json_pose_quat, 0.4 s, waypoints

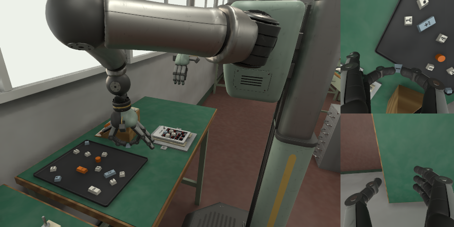R 414 -333 172, -1 0 -100, 1 100 0, 72, tips 0 -45 145, 23 44 147, 0 44 147, -23 44 147. L 422 223 58, -8 -3 -100, 89 45 -8, 9, tips 0 16 130, 23 -86 142, 0 -11 131, -23 -86 142. Base. Camera 51 759 479, 33 -85 -41, -93 -38 3
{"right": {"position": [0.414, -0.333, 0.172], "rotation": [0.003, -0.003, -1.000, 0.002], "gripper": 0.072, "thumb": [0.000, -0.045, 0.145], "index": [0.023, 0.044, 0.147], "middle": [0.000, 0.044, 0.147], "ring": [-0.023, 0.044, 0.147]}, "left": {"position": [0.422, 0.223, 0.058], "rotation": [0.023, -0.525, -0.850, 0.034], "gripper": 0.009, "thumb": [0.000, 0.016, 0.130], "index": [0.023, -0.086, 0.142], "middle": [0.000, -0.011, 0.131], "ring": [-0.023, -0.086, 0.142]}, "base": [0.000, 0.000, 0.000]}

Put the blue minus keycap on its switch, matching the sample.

{"right": {"position": [0.414, -0.334, 0.172], "middle": [0.000, 0.045, 0.146], "ring": [-0.023, 0.045, 0.148]}, "left": {"position": [0.399, 0.146, 0.071], "rotation": [0.038, -0.784, -0.619, 0.024], "gripper": 0.000, "thumb": [0.000, 0.011, 0.127], "index": [0.023, -0.084, 0.143], "middle": [0.000, -0.004, 0.128], "ring": [-0.023, -0.084, 0.143]}}
